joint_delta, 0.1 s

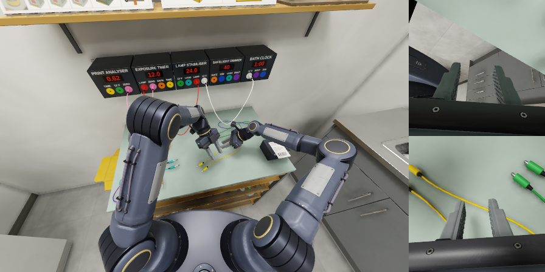R joints 41 65 52 87 -33 45 -64, 548 -118 65, 9 67 -74, 97 -23 -9, 30. L joints -40 53 -30 85 40 76 47, 414 -61 165, -42 -45 -79, 73 -68 0, 43. Torso joints 570. Base. Head 0 50. Camera 51 -2 740, 64 0 -77, 0 -100 0

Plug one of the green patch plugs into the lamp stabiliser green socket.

R430577513324496614397500 L525526538517559479488500 B500500500
